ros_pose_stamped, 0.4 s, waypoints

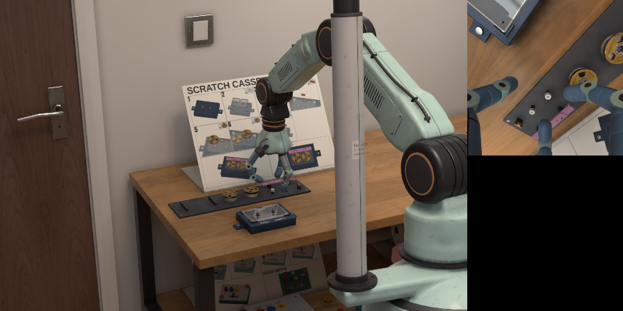R 587 133 50, 1 1 -100, 95 33 1, 59, tips 0 -47 146, 28 17 136, -28 16 135. Camera -1219 729 879, 90 -24 -37, -27 -96 -2
pose: {position: {x: 0.5872, y: 0.1326, z: 0.0503}, orientation: {x: -0.581, y: -0.814, z: -0.007, w: 0.000}}
gripper: {position: 0.0587}
thumb: {thumb_x: 0.0000, thumb_y: -0.0466, thumb_z: 0.1464}
index: {index_x: 0.0284, index_y: 0.0166, index_z: 0.1357}
middle: {middle_x: -0.0282, middle_y: 0.0161, middle_z: 0.1350}

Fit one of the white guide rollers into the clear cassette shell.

pose: {position: {x: 0.5986, y: 0.1263, z: 0.0334}, orientation: {x: -0.590, y: -0.807, z: -0.010, w: -0.004}}
gripper: {position: 0.0258}
thumb: {thumb_x: 0.0000, thumb_y: -0.0269, thumb_z: 0.1328}
index: {index_x: 0.0165, index_y: 0.0098, index_z: 0.1330}
middle: {middle_x: -0.0164, middle_y: 0.0090, middle_z: 0.1329}
